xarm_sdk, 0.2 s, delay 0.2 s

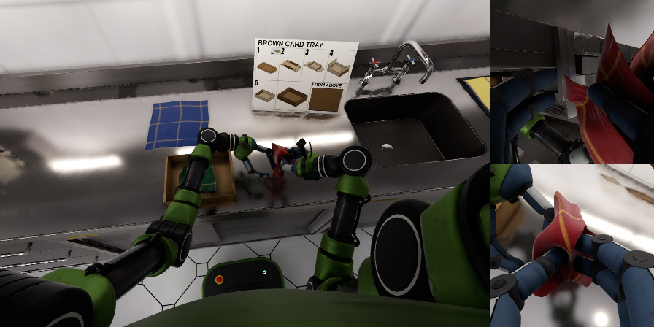R 448 -206 182, 71 23 -67, 42 -89 14, 1, tips 0 -11 145, 12 8 146, -12 6 146. L 448 -146 107, -64 -66 -40, 66 -73 16, 28, tips 0 23 146, 12 -22 146, -12 -22 146. Base. Camera 98 -11 813, 48 -7 -88, -15 -99 0
right.set_servo_cartesian([448.3, -206.0, 181.6, 168.3, -47.1, 34.0])
right.set_gripper_position(5)
right.move_thumb(0.0, -11.0, 145.1)
right.move_index(11.5, 7.6, 146.2)
right.move_middle(-11.5, 6.1, 146.0)
left.set_servo_cartesian([448.3, -145.6, 107.1, 158.9, 64.4, 22.8])
left.set_gripper_position(189)
left.move_thumb(0.0, 23.1, 145.6)
left.move_index(11.5, -22.0, 146.1)
left.move_middle(-11.5, -22.2, 146.1)
base.move(0.0, 0.0, 0.0)

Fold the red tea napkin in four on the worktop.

right.set_servo_cartesian([448.4, -206.0, 181.6, 168.3, -47.1, 34.0])
right.set_gripper_position(0)
right.move_thumb(0.0, -1.2, 141.0)
right.move_index(11.5, 1.2, 142.7)
right.move_middle(-11.5, -0.5, 143.2)
left.set_servo_cartesian([446.8, -147.1, 106.8, 158.8, 64.4, 22.8])
left.set_gripper_position(184)
left.move_thumb(0.0, 21.7, 145.7)
left.move_index(11.5, -22.3, 146.2)
left.move_middle(-11.5, -22.5, 146.2)
base.move(0.0, 0.1, 0.0)
